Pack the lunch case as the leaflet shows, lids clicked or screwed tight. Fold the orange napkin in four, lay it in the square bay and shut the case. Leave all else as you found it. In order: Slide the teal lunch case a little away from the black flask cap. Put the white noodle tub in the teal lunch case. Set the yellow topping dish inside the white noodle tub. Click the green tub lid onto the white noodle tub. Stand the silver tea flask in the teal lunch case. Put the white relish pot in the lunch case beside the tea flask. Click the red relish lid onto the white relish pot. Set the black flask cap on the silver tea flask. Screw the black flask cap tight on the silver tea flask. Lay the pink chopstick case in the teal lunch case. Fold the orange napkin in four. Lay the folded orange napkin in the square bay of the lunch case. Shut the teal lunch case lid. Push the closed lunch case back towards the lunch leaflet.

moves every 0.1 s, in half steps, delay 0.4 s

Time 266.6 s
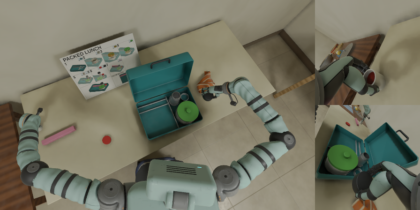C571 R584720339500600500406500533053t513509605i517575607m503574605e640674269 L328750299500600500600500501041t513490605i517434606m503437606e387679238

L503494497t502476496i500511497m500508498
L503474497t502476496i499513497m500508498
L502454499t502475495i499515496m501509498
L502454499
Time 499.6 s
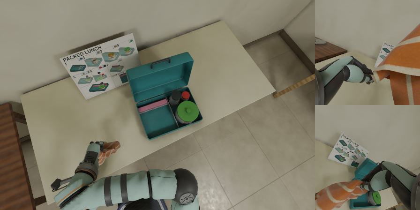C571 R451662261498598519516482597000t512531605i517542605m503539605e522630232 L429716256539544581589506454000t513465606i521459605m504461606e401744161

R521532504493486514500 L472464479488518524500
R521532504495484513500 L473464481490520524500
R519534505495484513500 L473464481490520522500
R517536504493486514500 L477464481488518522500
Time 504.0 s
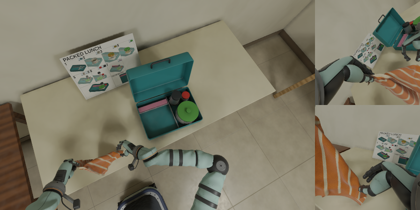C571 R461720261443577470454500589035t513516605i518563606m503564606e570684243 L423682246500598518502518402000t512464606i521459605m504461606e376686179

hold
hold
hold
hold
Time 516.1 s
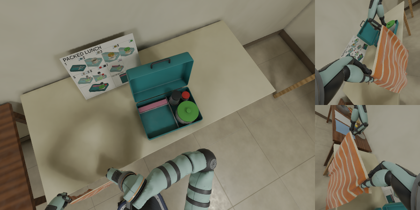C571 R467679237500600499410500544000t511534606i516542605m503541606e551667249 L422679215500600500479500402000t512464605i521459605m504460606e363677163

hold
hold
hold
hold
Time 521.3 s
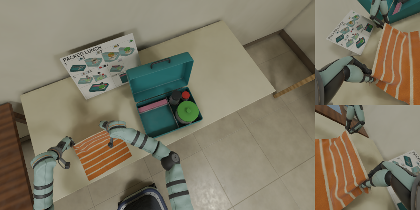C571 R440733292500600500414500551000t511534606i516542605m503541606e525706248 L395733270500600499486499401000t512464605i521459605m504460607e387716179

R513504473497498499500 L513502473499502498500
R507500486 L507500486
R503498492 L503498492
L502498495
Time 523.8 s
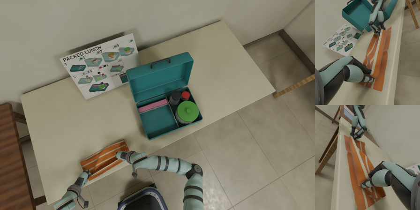C571 R457756257487599504406486530000t511534606i516541605m503541606e556729234 L414756232503599513479514403000t512464605i521459605m504460606e386746140

Rt502488499i501516501m500520501 L501498497t501514500i498485501m499483500
Rt502485499i501519501m501520500 Lt502517500i499481501m500481501
Rt501481499i500517500m501515499 Lt501521499i499480499m500485499
Rt500488499i500509499 Lt500512499i499489499m500490499
Rt500494499 Lt500506499i500496499m500495499
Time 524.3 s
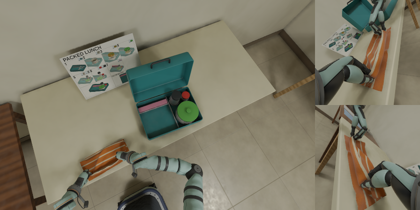C571 R457756257487599504406486530001t512533606i518546606m503548606e556729234 L414756232503599513479514403000t512466605i518454606m503454606e386746140

hold
Li500501500
hold
R506492498 L500492494
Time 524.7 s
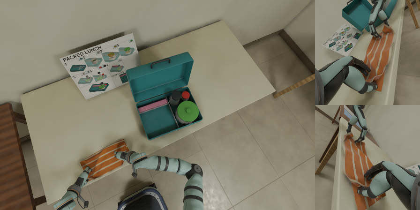C571 R457756257487599504406486530033t513516604i518562605m504562605e556729234 L414756232503599513479514403034t513484604i518437605m503438605e386746140

R515484494 L498484484
R520476492500496500500 L496476480500504500500
R518470492500492500500 L496470480500508500500
R517460495500486500500 L496460480500514500500
R515448494500480500500 L498448484500520500500e473474509
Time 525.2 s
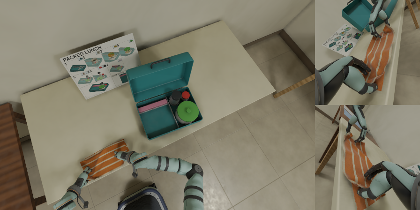C571 R458755256487599504406486530034t513516604i518562605m504563605e556729234 L414755231503599513479514403035t513484604i518437605m503437605e386746140

R513450495500478500500 L496450486500522500500e475472513
R511460495498482501500 L497460488500518500500e476476510
R507472497498488501500 L499472492500512500500
R504482498500494500500 L500484496500508500500
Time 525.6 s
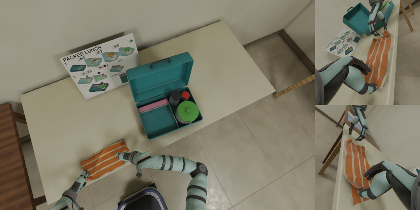C571 R463746255486599503403486520034t513516604i518562605m504563605e562721237 L413746226504599513469514406035t513484604i518438605m503437605e380741139

L500490496
R501494497500498500500
L501496497
R501496497
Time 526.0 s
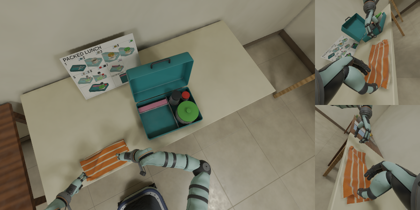C571 R464741255486599502402486511034t513516604i518562605m504563605e563717238 L412740225505599513460514409035t513484604i518438605m503437605e377738140

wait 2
R483502490501490497500t500496500i500504500m500504500 L508502520498510501500t500504500i500496500m500496500
R464508482500480496500 L515508541497522503500
R457512481500474494500 L519512551495528504500
R454512478501472493500 L520512554495530504500
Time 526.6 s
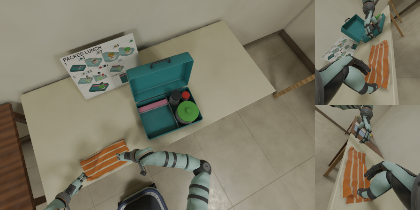C571 R464740254486599502401486510034t513516604i518562605m504563605e563717239 L412740225505599513459514410035t513484604i518438605m503437605e376737140

R453510476502472495500 L523510555497530503500
R453512476502472495500 L523510555497528503500e532486567
R453512476502472495500 L522512554495528504500
R454510478501472493500 L522512554496530506500
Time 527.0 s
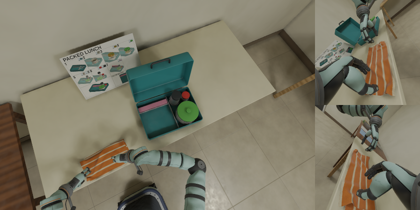C571 R458742252489599500401489497041t513513604i518566605m504566605e555717241 L415742232505599509447510416041t513488604i518434605m503433605e377735149

R454510478501472493500 L523512555498530505500
R454514478502474495500 L520512554497528503500
R461522479503478497500 L519520546497524503500
R471528482501482497500 L516528534500520504500
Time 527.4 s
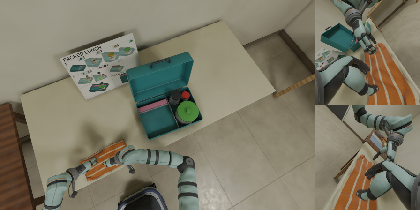C571 R447746247494600499403494475042t513512604i518566605m504566605e542718244 L420746245504600504429505430042t513488604i518434605m503433605e383731164

R485530489501490497500 L510532518
R497530497 L503530503501502502500
R499522498 L501522497
R501512497 L501514497
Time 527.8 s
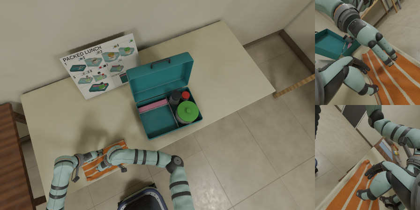C571 R437750242499600500410499456042t513512604i518566605m504566605e528718244 L424750257501600500415501447042t513488604i518434605m503433605e392724177

R502506499 L501506497
R502504499
Rm499500500 L499502498
hold
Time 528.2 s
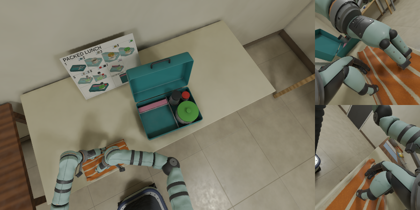C571 R435757241501600500413500452042t513512604i518566605m504566605e525721242 L425757260500600499413500451042t513488604i518434605m503433605e396725179

hold
Rt500505500i500495500m500496500 Lt500495500i500505500m500505500
hold
Rm500495500 Lt500495500
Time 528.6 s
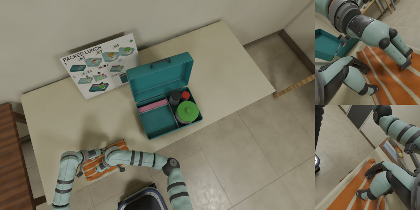C571 R435757241500600500412500452042t512512604i518566605m503566605e525721241 L425758260500600500413500451042t513488604i518434605m503433605e396725179

Rt500504500i500495500m500496500 Lt500496500i500504500m500504500
Rt500504500m500496500 Lt500496500i500504500m500504500
Ri500495500m500496500 Lt500496500i500504500m500504500
Rt500503500i500496500m500496500 Lt500496500i500504500m500504500
Rt500504500i500496500m500496500 Lt500496500i500504500m500504500
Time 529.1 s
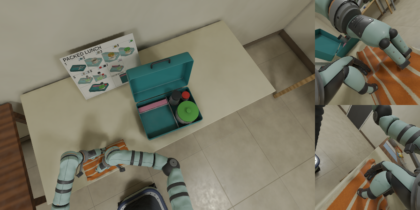C571 R435757241500600500412500452034t513516604i518563605m503562605e525721241 L425758260500600500413500451034t513485604i518438605m503438605e396725179

Ri500496500m500496500 Lt500496500i500504500m500504500
Rt500504500i500496500m500496500 Lt500496500i500504500m500504500
Rt500504500i500496500m500496500 Lt500496500i500504500m500504500
Rt500504500i500496500m500496500 Lt500496500i500504500m500504500
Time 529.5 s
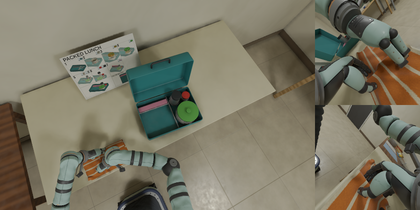C571 R435757241500600500412500452026t512519604i518558605m503557605e525721241 L425758260500600500413500451026t512481604i518442605m503443605e396725179

Rt500504500i500496500m500496500 Lt500496500i500504500m500504500
Rt500504500i500496500m500496500 Lt500495500i500504500m500504500
Rt500504500i500496500m500496500 Li500504500m500504500
Rt500505500i500496500m500496500 Lt500495500i500504500m500504500
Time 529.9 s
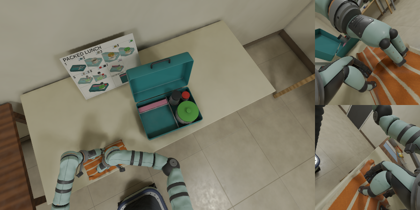C571 R435757241500600500412500452018t512522604i517553605m503553605e525721242 L425758260500600500413500451018t512478604i517447605m503447605e396725179

Rt500505500i500496500m500495500 Lt500494500i500505500m500505500
Rt500505500i500496500m500495500 Lt500494500i500505500m500505500
Rt501505500i500496500m500495500 Lt500493500i500506500m500505500
Rt501506500i500495500m500495500 Lt500493499i500507499m500505500
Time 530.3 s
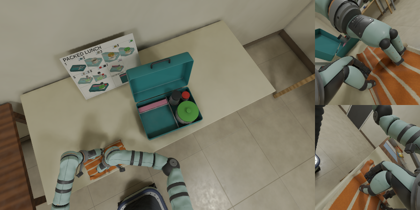C571 R435757241500600500412500452010t512526604i517549605m503548605e525721242 L425758260500600500413500451011t512475605i518451605m503452605e396725179

Rt501507500i500495500m500495500 Li500507498m500506500
Rt501502499i500494498m500495499 Lt501494498i500504499m500502499
Rt501508498i500496499m500497499 Lt501489497i499506498m501503498
Rt501513496i499494498m501496498 Lt501484495i499508497m501503498
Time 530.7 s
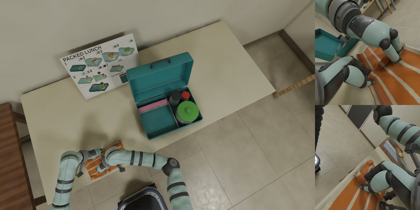C571 R435757241500600500412500452003t512529605i517545606m503543606e525721242 L425757260500600500413500451002t512471605i518455606m503457606e396725179

Rt502517495i499491497m501495498 Lt501484495i499509497m501504498
Rm501495497
Rt502517495
hold
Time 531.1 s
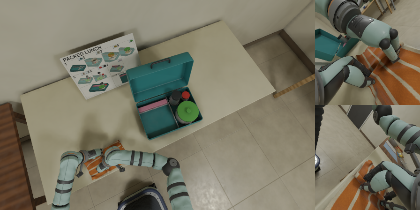C571 R435757241500600500412500452000t512529606i518543606m503541606e525721242 L425757260500600500413500451000t513470605i518458606m503458605e396725179

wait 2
R502498499 L499498498
R502486499 L499486498
R501472497 L499470498
R501462497 L500460496t501484495
R503460497 L502458495
R501460497 L501460497
